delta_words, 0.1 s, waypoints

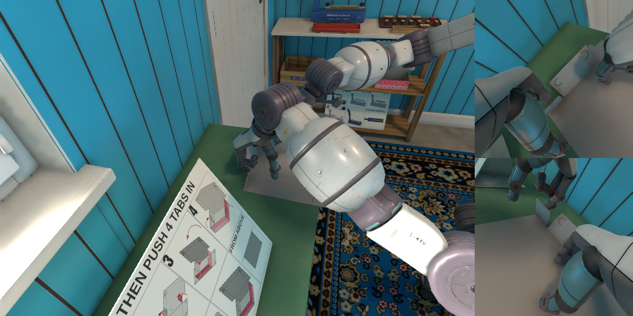R 116 631 712, 2 99 -11, -98 0 -19, 45, tips 22 13 153, 21 102 154, 8 54 93. L 18 577 573, 18 97 -14, 80 -23 -55, 48, tips 22 -11 153, 21 -106 155, 9 -54 93. Base. Camera 1391, -5 68 74, 100 8 0

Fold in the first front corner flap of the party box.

R down 14 tipleft 1 close 2t502503500i499500500m500500501 L right 24 down 12 near 8 tipright 1 close 1t500501500i500501500m500500500 B500500500
